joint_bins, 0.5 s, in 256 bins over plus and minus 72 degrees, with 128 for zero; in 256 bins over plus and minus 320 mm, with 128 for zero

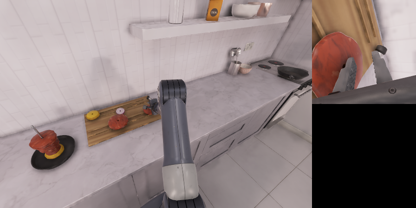R joints 23 58 78 -55 -23 132, 721 -196 62, 86 -1 -50, 50 -1 86, 30. Torso joints 579. Base. Camera 18 113 701, 69 -36 -63, -46 -89 0

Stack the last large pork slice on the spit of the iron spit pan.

135 122 154 155 100 94 69 128 128 128 128
